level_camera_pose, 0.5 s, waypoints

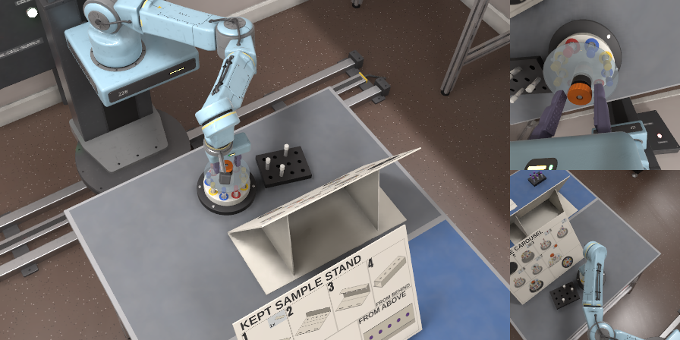R -51 1334 929, 0 100 -1, -91 0 -41, 44. Camera 1445, 2 82 57, 100 -3 0
R487834482500600499409500459044

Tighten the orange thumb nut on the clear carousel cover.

R492833479500600500492500400044
